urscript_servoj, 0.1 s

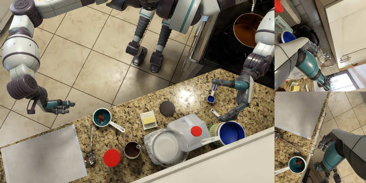R joints 130 47 -76 88 -76 95 -76, 788 -165 110, -30 73 -62, 41 -48 -77, 54, tips 21 21 153, 34 95 155, 9 95 155. L joints 83 135 -52 135 83 23 130, 529 448 339, 57 -81 16, -82 -56 11, 119, tips 21 14 152, 30 -130 154, 6 -130 154. Torso joints 282. Camera 786 211 1101, -20 -9 -98, -40 92 0
servoj([2.2643, 0.8160, -1.3288, 1.5387, -1.3222, 1.6545, -1.3328]) # right
rq_move(139) # right
set_thumb([0.021, 0.021, 0.153]) # right
set_index([0.034, 0.095, 0.155]) # right
set_middle([0.009, 0.095, 0.155]) # right
servoj([1.4510, 2.3596, -0.9055, 2.3525, 1.4554, 0.4074, 2.2697]) # left
rq_move(0) # left
set_thumb([0.021, 0.014, 0.152]) # left
set_index([0.030, -0.130, 0.154]) # left
set_middle([0.006, -0.130, 0.154]) # left
set_torso([0.282])

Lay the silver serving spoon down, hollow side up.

servoj([2.2970, 0.8876, -1.3010, 1.6167, -1.3841, 1.6351, -1.3698]) # right
set_thumb([0.021, 0.020, 0.153]) # right
set_middle([0.009, 0.095, 0.154]) # right
servoj([1.4509, 2.3592, -0.9044, 2.3529, 1.4578, 0.4053, 2.2678]) # left
